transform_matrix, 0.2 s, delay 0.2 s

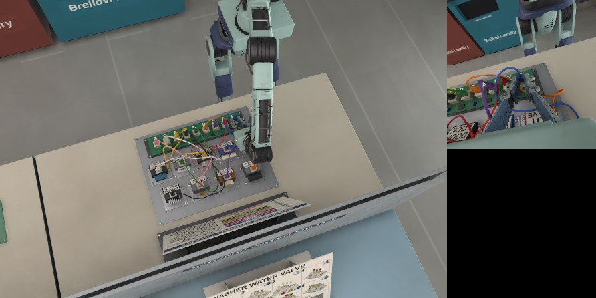R 393 -200 59, -79 0 -62, 1 100 -1, 15. Base. Camera 1027 -538 1550, -34 15 -93, 34 94 3
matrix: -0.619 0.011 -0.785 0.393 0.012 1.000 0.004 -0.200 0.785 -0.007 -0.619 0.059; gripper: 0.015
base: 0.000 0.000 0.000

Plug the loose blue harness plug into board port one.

matrix: -0.624 0.011 -0.781 0.393 0.011 1.000 0.005 -0.200 0.781 -0.005 -0.624 0.047; gripper: 0.000
